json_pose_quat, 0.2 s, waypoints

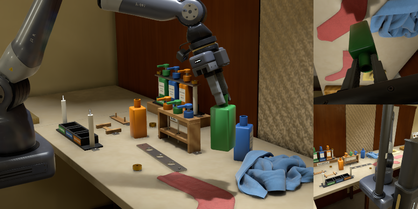R 491 -428 261, 18 -32 -93, 87 49 0, 23. Base. Camera -243 -1394 549, 48 85 -24, 87 -50 -3
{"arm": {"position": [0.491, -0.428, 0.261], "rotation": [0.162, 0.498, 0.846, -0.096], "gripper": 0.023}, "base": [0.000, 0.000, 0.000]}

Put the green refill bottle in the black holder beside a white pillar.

{"arm": {"position": [0.481, -0.365, 0.273], "rotation": [0.169, 0.405, 0.896, -0.076], "gripper": 0.018}}
